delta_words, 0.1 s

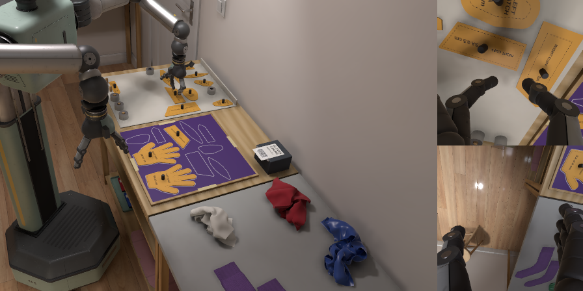R -276 857 964, -1 100 0, 75 0 66, 126, tips 0 -75 145, 23 74 147, 0 74 147, -23 74 147. L -101 1113 1772, -3 100 3, 61 4 -79, 34, tips 0 26 145, 23 -102 129, 0 -25 147, -23 -102 129. Base. Camera 1197, 6 63 77, 100 -10 0

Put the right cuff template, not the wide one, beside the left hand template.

R right 0 L left 6 down 8 away 47 tipaway 0 open 1t500500500i500500500m500500500r500500500 B500500500
